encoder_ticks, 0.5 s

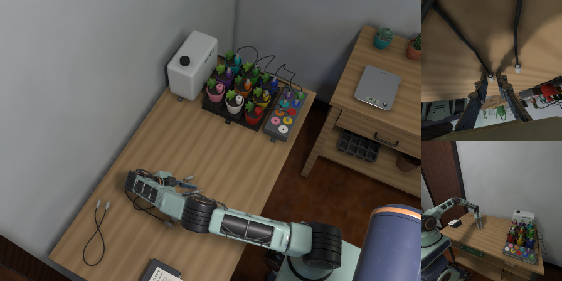R joints -17 80 -31 57 3 83 -42, 519 -103 24, -54 -47 -70, 65 -76 0, 24. Torso joints 400. Base. Camera 179 416 1511, 22 -44 -87, -89 -46 0
1856,2954,1693,2692,2081,2996,1569,24,400,0,0,2048

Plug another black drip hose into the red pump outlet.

1856,2955,1694,2692,2080,2995,1570,0,400,0,0,2048
